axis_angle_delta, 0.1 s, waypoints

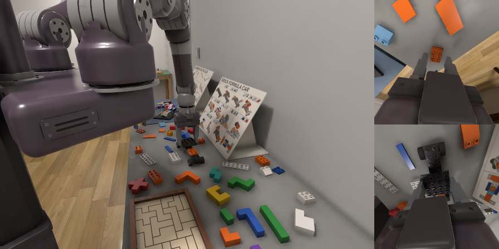R 441 17 63, 0 0 -100, 88 -48 0, 63. L 452 377 41, 0 0 -100, -100 -2 0, 45. Base. Camera -133 -529 447, 67 64 -37, 68 -73 -3

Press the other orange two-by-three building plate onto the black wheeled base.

right position: 0.0 0.0 0.0; gripper: 5.3
left position: 0.0 -0.1 0.0
base: 0.0 0.0 0.0
